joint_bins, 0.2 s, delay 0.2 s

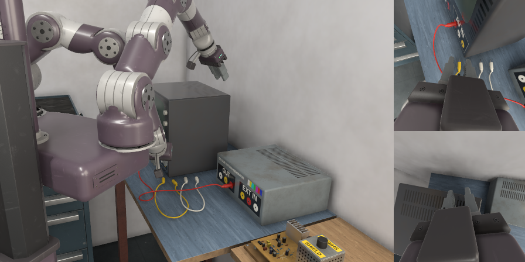R joints -11 48 -12 81 148 -32 -130, 682 -139 362, 60 -18 -78, -29 -96 0, 27. L joints -58 39 51 74 99 -47 -21, 398 -48 91, 65 33 -69, 45 -89 -1, 27. Torso joints 788. Base. Camera -514 -676 585, 83 44 -33, 48 -88 3

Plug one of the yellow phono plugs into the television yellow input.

128 128 128 128 128 128 128 73 128 129 128 127 129 128 127 73 128 128 128 128
